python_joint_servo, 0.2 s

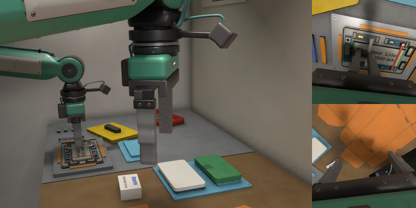R joints 41 10 -63 86 40 -97 60, 529 8 194, 0 0 -100, 0 -100 0, 110. L joints -32 1 22 111 13 -80 7, 214 391 32, 1 -1 -100, 47 -88 1, 16. Torso joints 824. Base. Camera 622 -423 353, -21 95 -24, 98 21 -3
right.servo_j([0.708, 0.179, -1.096, 1.505, 0.701, -1.699, 1.052])
right.gripper.move(0.110)
left.servo_j([-0.560, 0.016, 0.384, 1.929, 0.232, -1.401, 0.130])
left.gripper.move(0.016)
torso.move(0.824)
base.move(0.000, 0.000, 0.000)

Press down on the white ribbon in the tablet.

right.servo_j([0.710, 0.178, -1.096, 1.506, 0.702, -1.703, 1.053])
left.servo_j([-0.562, 0.016, 0.381, 1.925, 0.216, -1.396, 0.135])
torso.move(0.823)
